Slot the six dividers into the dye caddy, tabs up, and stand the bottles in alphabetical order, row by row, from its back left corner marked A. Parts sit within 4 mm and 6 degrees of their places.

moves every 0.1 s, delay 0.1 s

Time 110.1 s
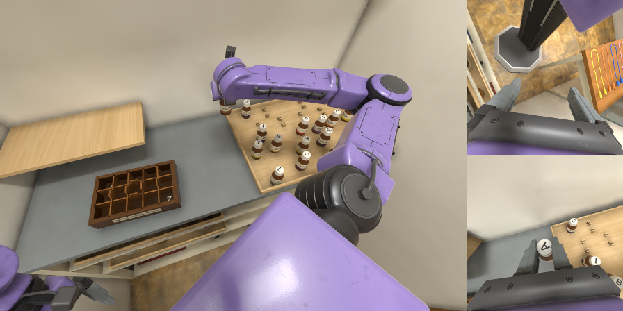C555 R490602383484570569597500522028e582569339 L433622230535586464482468407094e438504211 E456555

R438499466500489500500
R438499466500489500500e448488519
R438500466500489501500
R438500465500489501500
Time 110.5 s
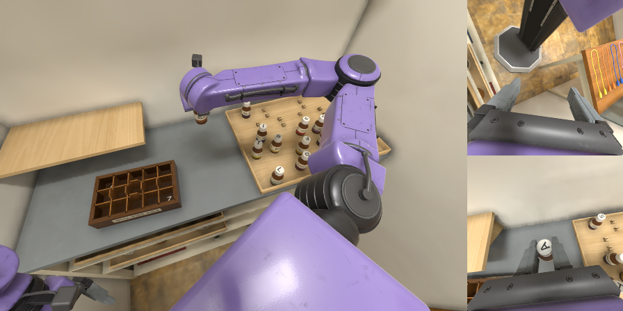C555 R471602373477571567594499533028e565563347 L433622230535586464482468407094e438504210 E456555

R438500465500489501500
R439499465500489500500e442491503
R439499465500489500500e444494500
R439499464500489501500e444496496
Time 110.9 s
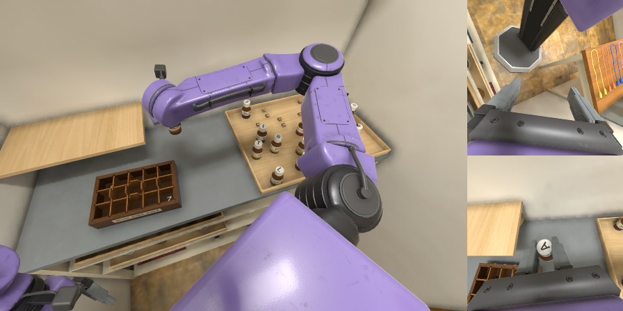C555 R450602361469570564589499545028e545560350 L433622230535586464482468407094e438504211 E456555

R438500464500489501500e445498493
R438499464500489501500e445498489
R439499464500489501500e447500486
R439500464500489501500e447502482
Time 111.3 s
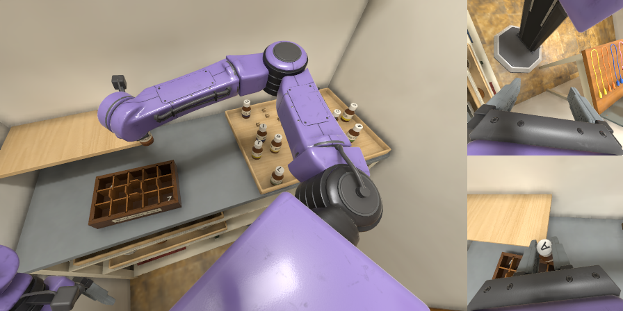C555 R426602347460571559582499557028e525558348 L433622230535586464482468407094e438504210 E456555

R439499464500490501500e449504479
R440501465500491501500e449505475
R442509466500492501500e452510473
R448516469500493501500e457513473
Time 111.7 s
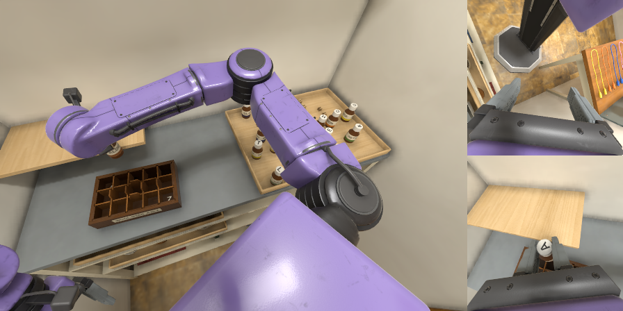C555 R408602336454571554576499565028e507559340 L433622230535586464482468407094e438504210 E456555

R464515479
hold
R496502498
hold
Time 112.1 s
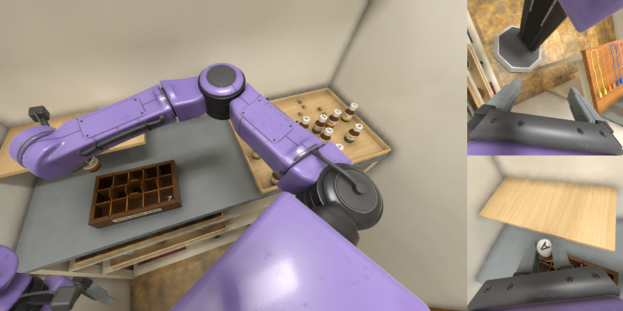C555 R392607326451571551571499570028e495562333 L434622230535586464482468407094e438504211 E456555

hold
hold
R493520497500499500500
R489538494e488521493
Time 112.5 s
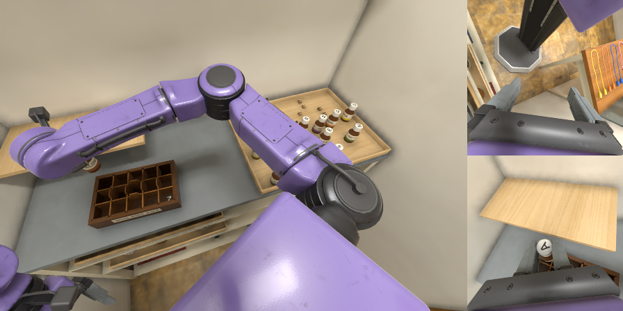C555 R391607326450570550571500571028e495562333 L433622230535586464482468407094e438504210 E456555

R489547494500498500500
R493540496500499500500
R498528498
R500516499
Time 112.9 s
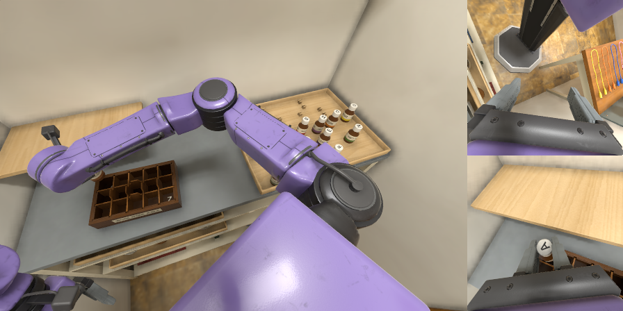C555 R388621324449571550570500572028e492569331 L433622230535586464482468407094e438504211 E456555

hold
R500502500
hold
hold
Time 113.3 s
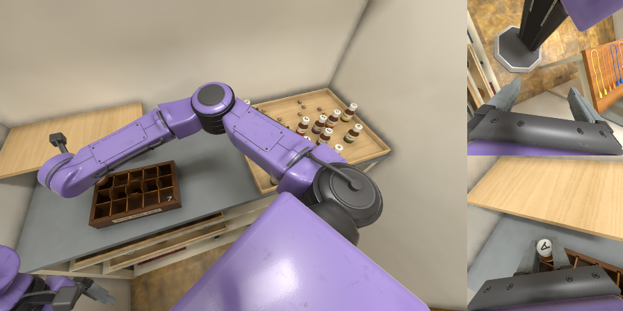C555 R388625324449570550570500572028e491571330 L433622230535586464482468407094e438504211 E456555

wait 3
R501504500
R501508500
R501513500e500508500
R501516499e499509500
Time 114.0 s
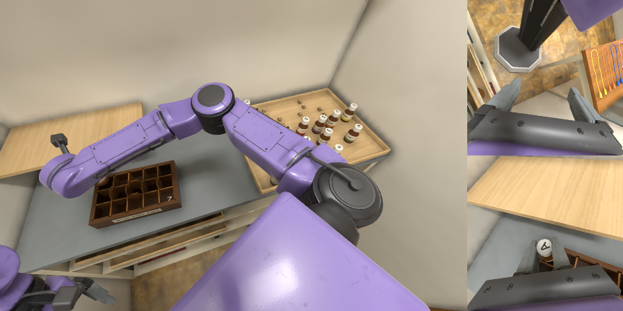C555 R388626324449570550570500572028e491571330 L433622230535586464482468407094e438504211 E456555

R501520499e499513499
R501522500
R500524500
R500523500
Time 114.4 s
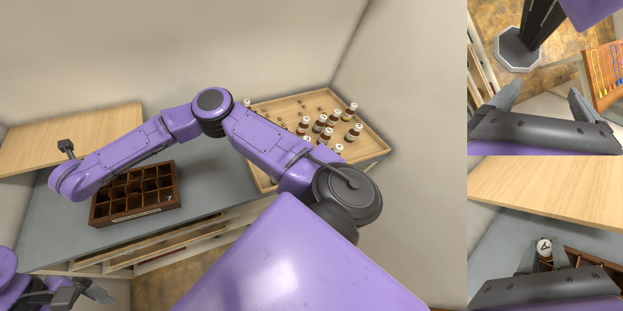C555 R388631324449570550570500572028e491574330 L433621230535586464482468407094e438504210 E456555

R500519500
R501513500
R501507500
hold
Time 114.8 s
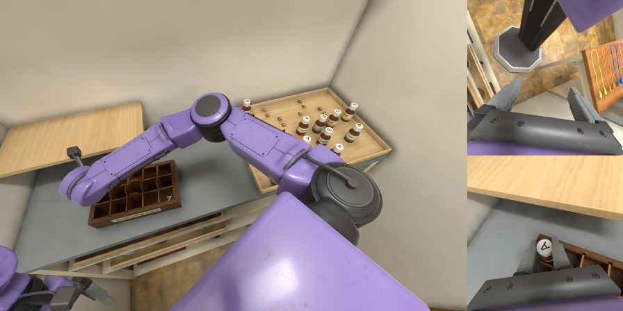C555 R388639324449570550570500572028e490577329 L433621230535586464482468407094e438504210 E456555

hold
R500503500499500499500
hold
hold
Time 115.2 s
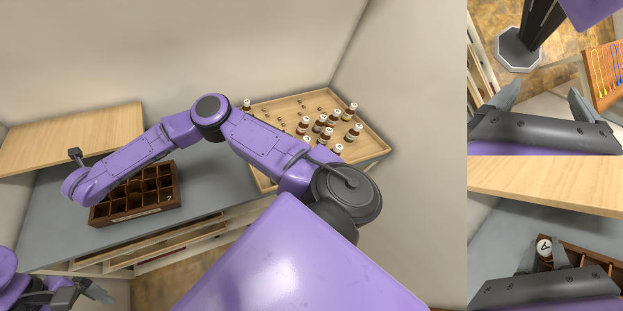C555 R388639324449570550570500572028e490577329 L433621230535586464482468407094e438504210 E456555

hold
R501503500500500499510
R501503500500500499509
R500501500
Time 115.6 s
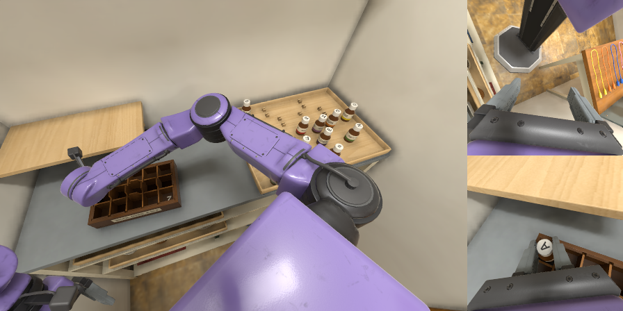C555 R388639324449571549570500572038e490577329 L433621230535586464482468407094e438504210 E456555

hold
R500491500e501499501
R500478500e504493504
R504462502e507483508
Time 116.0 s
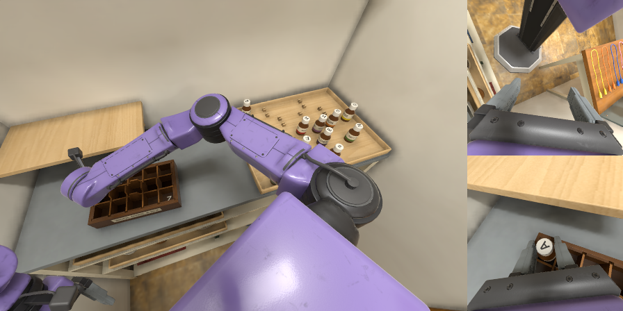C555 R388639324450571550570499572037e490577329 L433621230535586464482468407094e438504210 E456555

R511449506499501500500e512474512
R524447512498502499500e523471520
R539456519497504497500e533473525
R552470526496505496509e542480529
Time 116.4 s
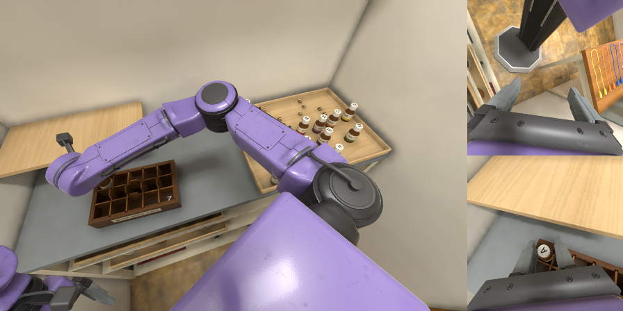C555 R390626325450571549570500571037e494570333 L433621230535586464482468407094e438504210 E456555

R560484530495506495500e548486529
R563493531494507494500e551491527
R565498531494508494500e554494524
R566500530493508494500e556495520
